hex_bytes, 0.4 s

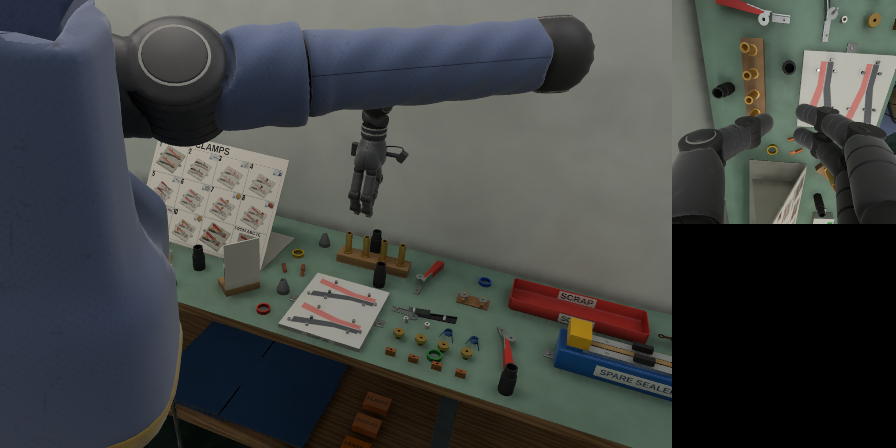R 112 641 1234, -1 100 0, -38 0 -92, 24, tips 0 -24 176, 15 22 178, -15 22 178. Base. Camera 863, 3 49 87, 100 -6 0

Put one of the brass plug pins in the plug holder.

7166D29277D780B802D7E800800800800800800800800800800800800
